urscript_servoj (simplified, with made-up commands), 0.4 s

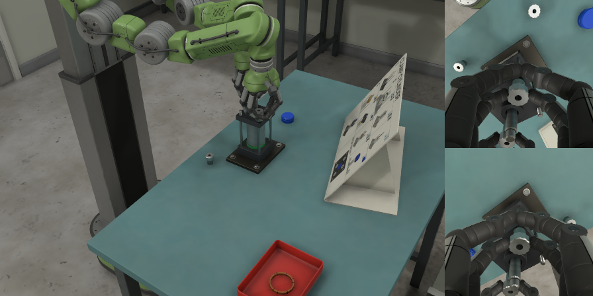R joints -16 33 31 45 126 140 -93, 619 -39 189, 0 0 -100, -57 -82 0, 0, tips 19 -8 142, 18 3 140, -18 18 146, -18 -18 146. L joints -19 0 70 42 123 144 17, 526 45 189, 0 0 -100, 58 82 0, 0, tips 18 8 142, 18 -3 140, -18 -18 146, -18 18 146. Torso joints 833. Base. Camera 1224 -984 935, -49 62 -61, 81 59 -5
right: servoj([-0.2871, 0.5751, 0.5373, 0.7928, 2.1967, 2.4486, -1.6215])
right: rq_move(255)
right: set_thumb([0.019, -0.008, 0.142])
right: set_index([0.018, 0.003, 0.140])
right: set_middle([-0.018, 0.018, 0.146])
right: set_ring([-0.018, -0.018, 0.146])
left: servoj([-0.3334, -0.0003, 1.2130, 0.7252, 2.1403, 2.5172, 0.2917])
left: rq_move(255)
left: set_thumb([0.018, 0.008, 0.142])
left: set_index([0.018, -0.003, 0.140])
left: set_middle([-0.018, -0.018, 0.146])
left: set_ring([-0.018, 0.018, 0.146])
set_torso([0.833])
set_base([0.000, 0.000, 0.0000])

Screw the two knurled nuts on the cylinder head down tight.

right: servoj([-0.2845, 0.5368, 0.4755, 0.9578, 2.0944, 2.5752, -0.8385])
right: set_thumb([0.019, -0.003, 0.140])
right: set_index([0.018, -0.003, 0.137])
right: set_middle([-0.018, -0.006, 0.135])
right: set_ring([-0.018, 0.006, 0.135])
left: servoj([-0.3078, 0.0214, 1.3068, 0.5469, 2.2402, 2.3875, -0.5226])
left: set_thumb([0.018, 0.004, 0.140])
left: set_index([0.018, 0.003, 0.137])
left: set_middle([-0.018, 0.006, 0.135])
left: set_ring([-0.018, -0.006, 0.135])
